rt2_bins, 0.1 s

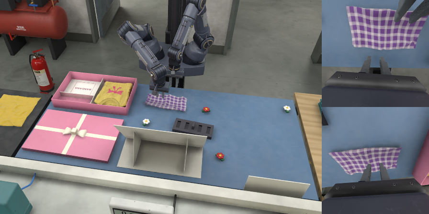R 493 -11 77, -25 0 -97, -6 -100 2, 24. L 380 54 77, 6 1 -100, -6 -100 -1, 26. Base. Camera 1776 214 1213, -72 -12 -69, -17 98 0

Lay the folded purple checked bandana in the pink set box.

0 124 134 125 129 130 131 199 128 121 124 127 128 132 194 128 128 128
